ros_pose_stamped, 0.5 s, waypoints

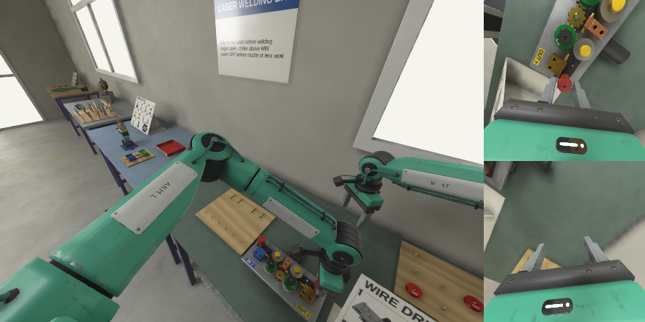R 647 -248 191, 0 0 -100, 93 37 0, 78. L 424 -141 103, -1 0 -100, 99 -12 -1, 34. Base. Camera 142 21 687, 81 22 -55, 26 -96 0
right_pose: {position: {x: 0.6471, y: -0.2477, z: 0.1908}, orientation: {x: 0.563, y: 0.826, z: -0.002, w: 0.002}}
right_gripper: {position: 0.0782}
left_pose: {position: {x: 0.4241, y: -0.1409, z: 0.1033}, orientation: {x: -0.747, y: -0.665, z: 0.005, w: 0.003}}
left_gripper: {position: 0.0340}
base: {forward: 0.0000, left: 0.0000, turn_left: 0.000}

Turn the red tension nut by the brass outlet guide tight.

right_pose: {position: {x: 0.6473, y: -0.2476, z: 0.1907}, orientation: {x: 0.563, y: 0.826, z: -0.002, w: 0.002}}
left_pose: {position: {x: 0.4248, y: -0.1410, z: 0.1034}, orientation: {x: -0.742, y: -0.671, z: 0.005, w: 0.003}}
left_gripper: {position: 0.0160}
base: {forward: 0.0000, left: 0.0002, turn_left: 0.000}
